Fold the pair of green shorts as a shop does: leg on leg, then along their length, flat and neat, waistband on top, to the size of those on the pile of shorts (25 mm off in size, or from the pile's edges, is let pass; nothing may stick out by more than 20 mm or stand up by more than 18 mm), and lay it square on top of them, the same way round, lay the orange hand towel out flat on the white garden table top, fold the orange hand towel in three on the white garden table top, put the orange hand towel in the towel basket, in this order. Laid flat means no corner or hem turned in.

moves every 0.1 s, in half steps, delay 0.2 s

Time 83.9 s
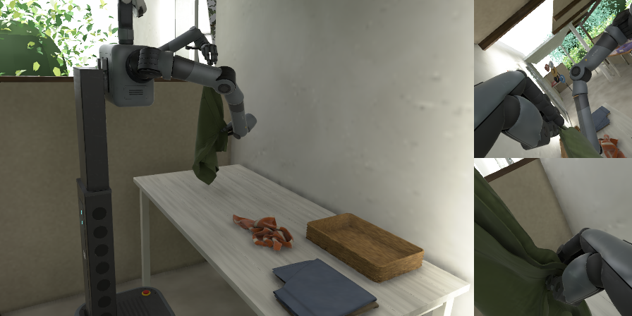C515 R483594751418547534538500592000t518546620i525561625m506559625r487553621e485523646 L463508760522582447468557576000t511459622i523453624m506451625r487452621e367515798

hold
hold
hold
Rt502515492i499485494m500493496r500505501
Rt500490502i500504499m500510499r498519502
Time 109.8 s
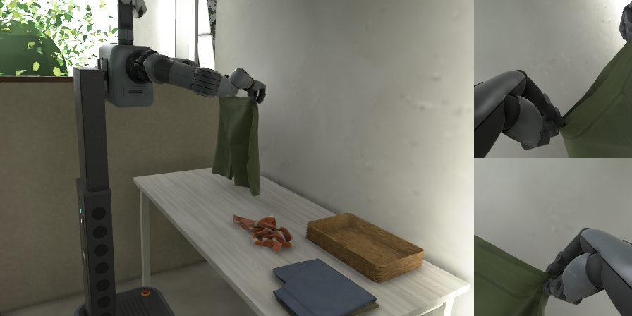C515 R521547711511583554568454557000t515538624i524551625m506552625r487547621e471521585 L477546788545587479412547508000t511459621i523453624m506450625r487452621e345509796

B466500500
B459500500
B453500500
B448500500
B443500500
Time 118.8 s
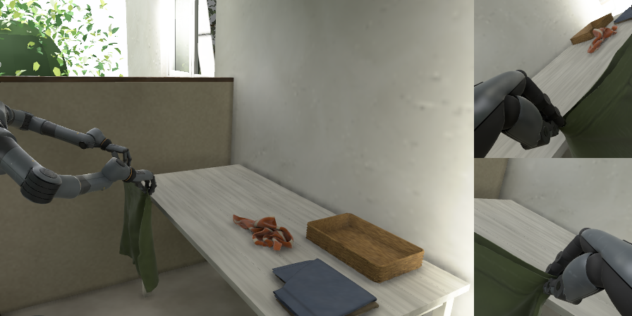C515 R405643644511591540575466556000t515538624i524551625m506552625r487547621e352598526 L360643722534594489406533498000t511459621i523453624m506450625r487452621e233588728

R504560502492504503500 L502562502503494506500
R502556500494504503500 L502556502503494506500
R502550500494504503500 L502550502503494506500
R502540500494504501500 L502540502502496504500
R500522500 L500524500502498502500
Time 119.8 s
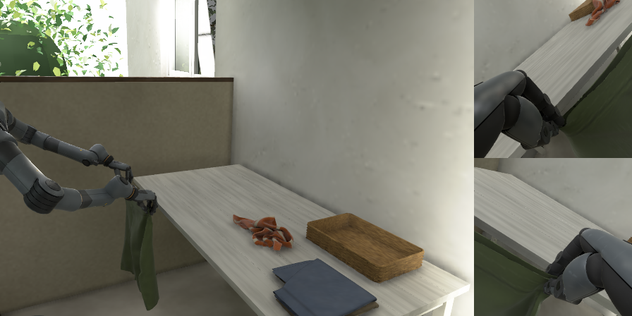C515 R407665645509594532579474555000t515538624i524551625m506552625r487547621e349609534 L361665723527596493404526492000t511459621i523453624m506450625r487452621e238604722

hold
hold
hold
hold
hold
hold
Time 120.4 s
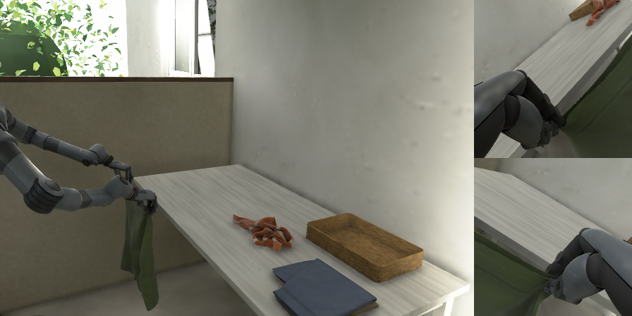C515 R407665645509594532579474555000t515538624i524551625m506552625r487547621e349609534 L361665723527596493404526492000t511459621i523453624m506450625r487452621e238604722

hold
hold
hold
B502500500
B508500500
B518500500
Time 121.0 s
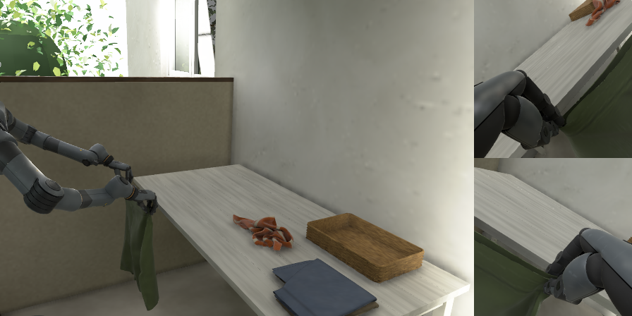C515 R407665645509594532579474555000t515538624i524551625m506552625r487547621e349609534 L361665723527596494404526492000t511459621i523453624m506450625r487452621e238604722

B529500500
B540500501
L504506504 B548500501
B554500501
R500500500 B560500501
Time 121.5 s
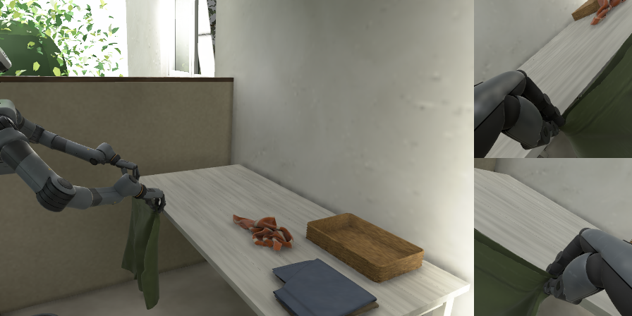C515 R417665650509594532579473555000t515538624i524551625m506552625r487547621e360609540 L371664729527596494404526492000t511459621i523453624m506450625r487452621e249604728

B563500501
B565500501
B564500501
B561500501
L500504498t508473485i499513493m500515492 B557500501
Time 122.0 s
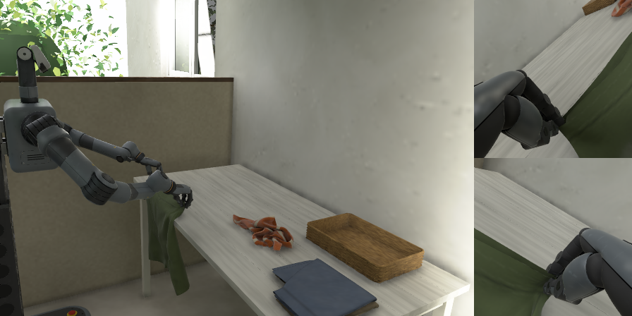C515 R445665668509594532579474556000t515538624i524551625m506552625r487547621e389609556 L400665746527596494404526491000t511458621i523454623m506450626r487452621e277604744

B552500500
L498502498 B544500500
Lt507484493i500503497m500508494r500496500 B535500500
B525500500
Lt507483492 B514500500
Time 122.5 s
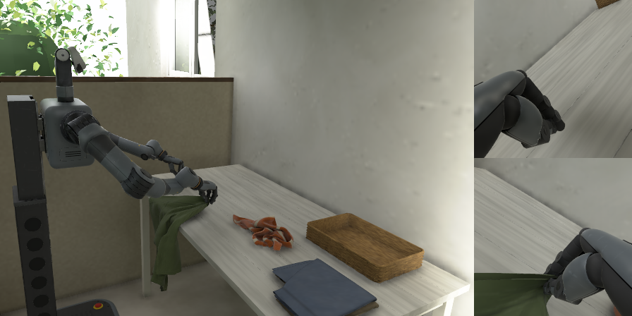C515 R472665683509594532579474556000t515538624i524551625m506553625r487547621e415609572 L426665762526596494404526491000t512455620i523460621m506448626r487452621e303604759

Lt507481491i500505497m500510495
Lt505489495i500501500m500508497
Lt504497499i500496502m500505498
Lt502505502i501492504m500503499
Lt502507502i501491504m500502499
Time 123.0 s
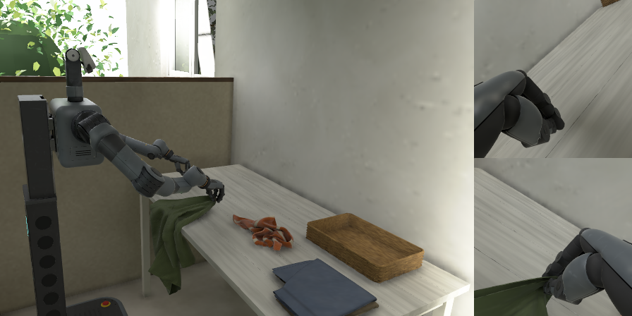C515 R478665686509594532579474556000t515538624i524551625m506553625r487547621e421609575 L432665765527596494404526491000t512453620i523459621m506446626r487449621e309604763

Lt502506501
Lt502505501
Lt501505501
L500500500t501505501i501491503
hold
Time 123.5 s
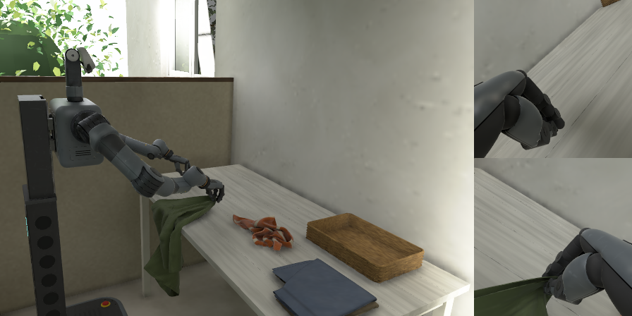C515 R478665686509594532579474556000t515538624i524551625m506553625r487547621e421609575 L432665765527596494404526491000t512456620i523457622m506446626r487448621e309604762

Lt501505501
R500502500 L500504500t500506501i501490504
hold
hold
Lt501501501m500501500
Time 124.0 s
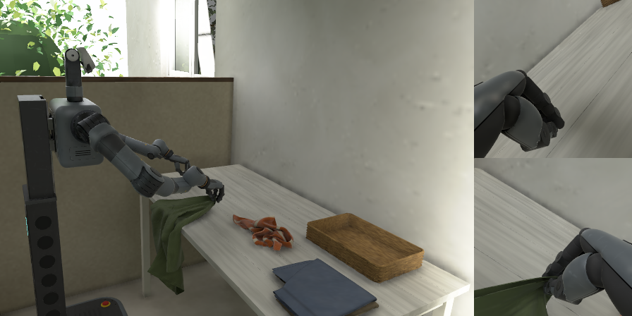C515 R478665686509594532579474556000t515538624i524551625m506553625r487547621e421609575 L432665765527596494404526491000t511458620i523455623m506446626r487448621e309604762

Lt503487496i499508497m500505498
Lt502503502i500499500m500501500
Lt502504502
Lt501504502i500497501
Lt501500501
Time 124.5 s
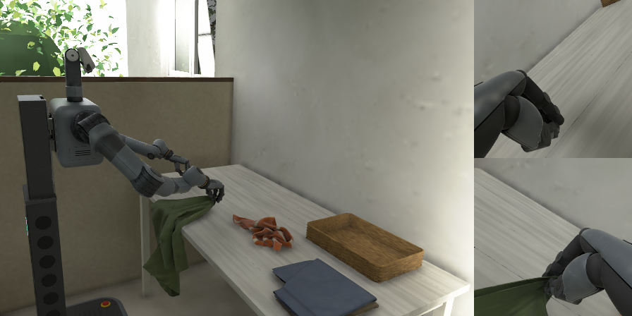C515 R478665686509594532579474556000t515538624i524551625m506553625r487547621e421609575 L432665765527596494404526491000t513459620i524451624m506448625r487448621e309604762

hold
Lt501498501
Lt501498501
Lt501497501i500501500
Lt502496499i500502499m500501499
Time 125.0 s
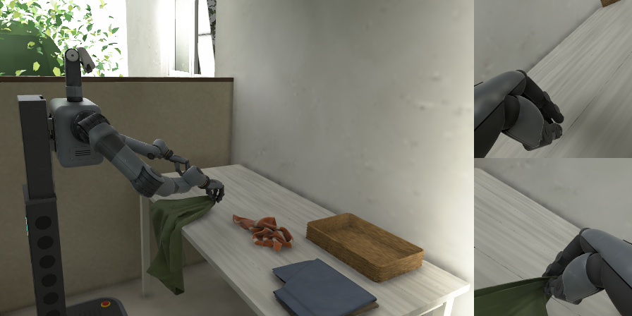C515 R478665686509594532579474556000t515538624i524551625m506553625r487547621e421609575 L432665765527596494404526491000t514462623i524448625m506448625r487448621e309604762

Lt503483493i499511495m500505497
Lt504473487i499516492m500509495
Lt505472486i499517492m500509495
Lt504481491i499512495m500506497
Lt503490495i499507497m500504498
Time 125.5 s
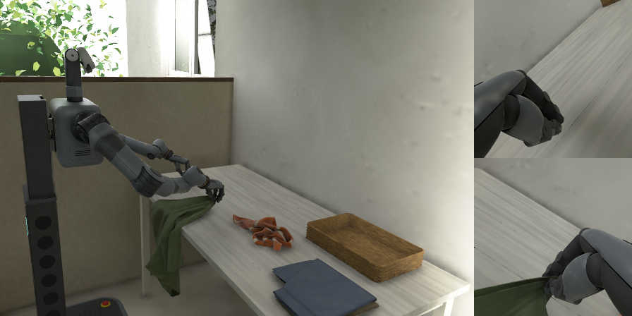C515 R478665686509594532579474556000t515538624i524551625m506553625r487547621e421609575 L432665765527596494404526491000t515457622i524450624m506449624r487448621e309604762

Lt502498499i500502499m500501500
Lt501502500i500499500m500500501
Lm500500501
Lm500500499
Li500501500
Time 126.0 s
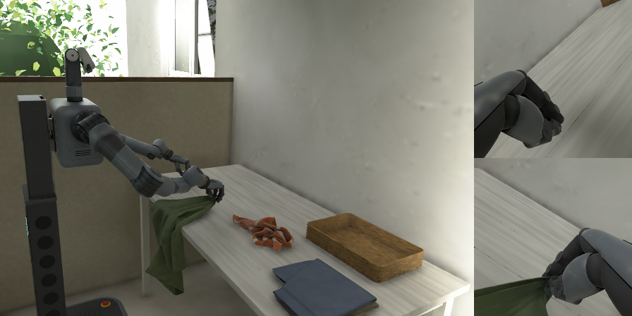C515 R478665686509594532579474556000t515538624i524551625m506553625r487547621e421609575 L432665765527596494404526491000t515458622i524449625m506449625r487448621e309604762

Lm500501499
hold
hold
hold
Lt501498500
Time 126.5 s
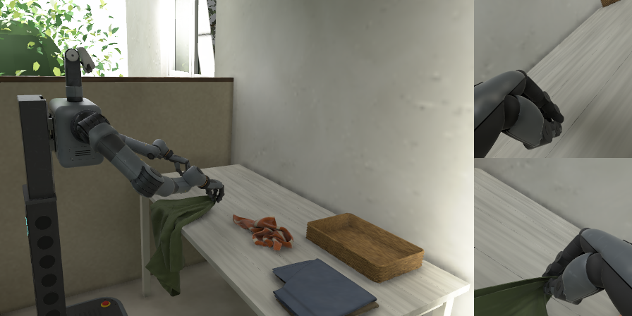C515 R478665686509594532579474556000t515538624i524551625m506553625r487547621e421609575 L432665765527596494404526491000t515460622i524449625m506449624r487448621e309604762

hold
Li500502500
hold
Li500502499
hold
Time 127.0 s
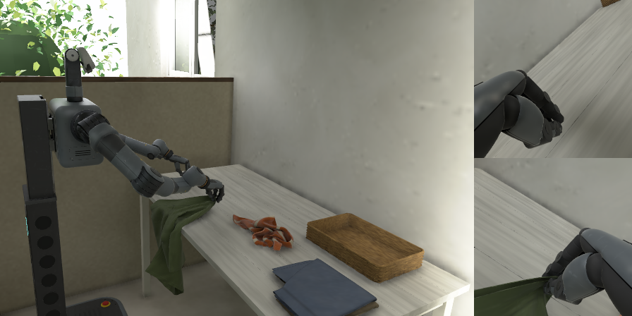C515 R478665686509594532579474556000t515538624i524551625m506553625r487547621e421609575 L432665765527596494404526491000t516459622i524448625m506449624r487448621e309604762

hold
hold
hold
hold
hold
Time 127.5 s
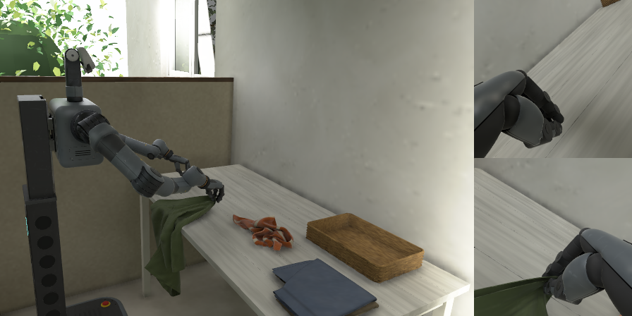C515 R478665686509594532579474556000t515538624i524551625m506553625r487547621e421609575 L432665765527596494404526491000t515460623i524449625m506449625r487448621e309604762

hold
hold
hold
hold
Lt501498500
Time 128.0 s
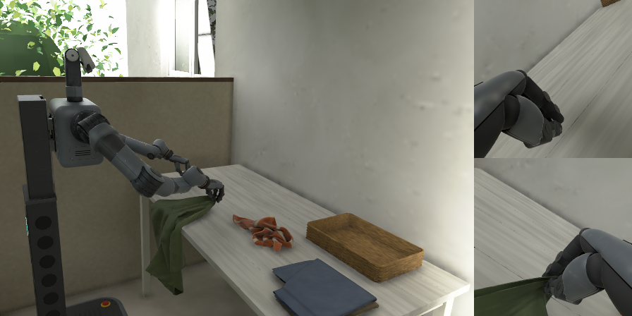C515 R478665686509594532579474556000t515538624i524551625m506553625r487547621e421609575 L432665765527596494404526491000t516459623i524449625m506449625r487448621e309604762

hold
Li500502499
hold
Lt501498499
hold
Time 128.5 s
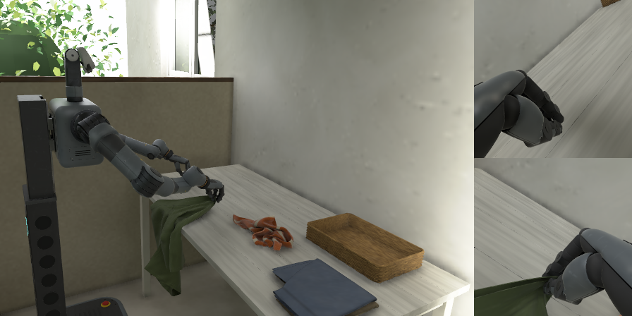C515 R478665686509594532579474556000t515538624i524551625m506553625r487547621e421609575 L432665765527596494404526491000t516459623i524449625m506449625r487448621e309604762

hold
hold
hold
hold
hold
